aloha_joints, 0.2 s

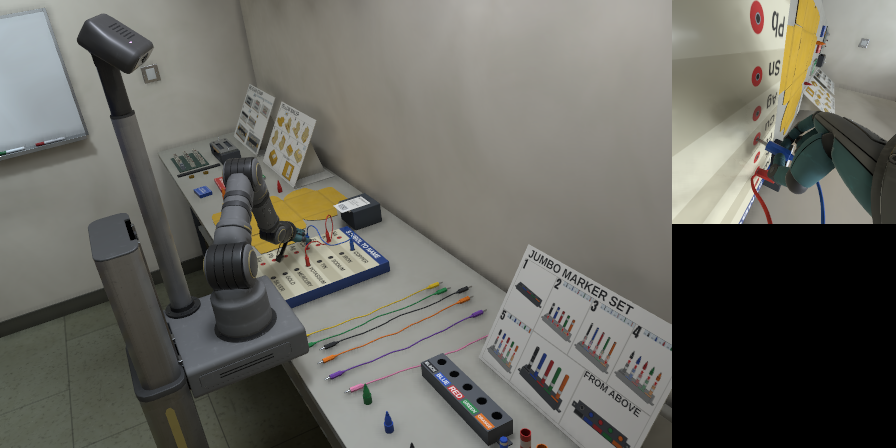R joints -60 55 1 97 28 -36 -82, 399 469 72, 81 1 -59, -1 100 0, 2, tips 15 28 90, 16 47 91, 6 38 53. Torso joints 586. Base. Camera -114 -1189 981, 31 84 -45, 90 -41 -14
[-1.054, 0.956, 0.022, 1.688, 0.490, -0.626, -1.435, 0.02, 0.015, 0.028, 0.090, 0.016, 0.047, 0.091, 0.006, 0.038, 0.053, 0.586, 0.000, 0.000, 0.000]

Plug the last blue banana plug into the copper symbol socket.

[-1.053, 0.965, 0.023, 1.685, 0.486, -0.631, -1.431, 0.00, 0.018, 0.042, 0.083, 0.018, 0.033, 0.082, 0.006, 0.037, 0.053, 0.586, 0.000, 0.000, 0.000]
